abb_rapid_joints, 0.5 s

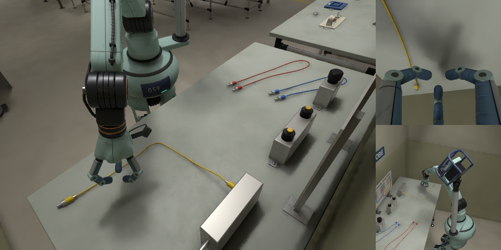R joints 21 38 80 -10 42 0, 565 -267 931, 13 -23 -96, 96 -22 18, 30, tips 0 -23 133, 20 12 133, -20 11 132. Torso joints 269. Camera 941 -205 1430, -66 26 -71, 42 90 -6
MoveAbsJ [21.0,38.2,80.2,-10.0,42.4,0.0], vmax, fine, tool0;
g_MoveTo 29.9;
Set_thumb [0.0,-22.7,132.5];
Set_index [19.9,11.8,132.7];
Set_middle [-20.1,11.4,132.5];
Set_torso [268.7];

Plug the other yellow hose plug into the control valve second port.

MoveAbsJ [29.5,48.0,64.2,-8.3,56.6,23.5], vmax, fine, tool0;
g_MoveTo 29.8;
Set_thumb [0.0,-22.8,132.6];
Set_index [19.3,11.0,132.7];
Set_middle [-20.6,11.5,132.2];
